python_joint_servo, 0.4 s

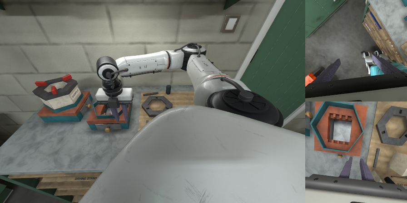R joints 84 68 -85 117 -96 91 110, 404 -323 929, 4 -5 -100, -87 -49 -1, 30. L joints -8 136 38 96 -40 104 -149, 348 310 1255, 0 0 -100, 0 -100 0, 128. Torso joints 374. Base. Head -62 41. Camera 109 -74 1350, 35 -66 -66, -88 -47 0
right.servo_j([1.463, 1.193, -1.481, 2.046, -1.672, 1.595, 1.912])
right.gripper.move(0.030)
left.servo_j([-0.132, 2.370, 0.657, 1.667, -0.704, 1.821, -2.596])
left.gripper.move(0.128)
torso.move(0.374)
base.move(0.000, 0.000, 0.000)
head.move(-1.083, 0.721)

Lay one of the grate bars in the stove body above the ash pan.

right.servo_j([1.376, 1.495, -1.495, 2.218, -1.681, 1.493, 1.794])
left.servo_j([-0.133, 2.371, 0.657, 1.666, -0.705, 1.821, -2.596])
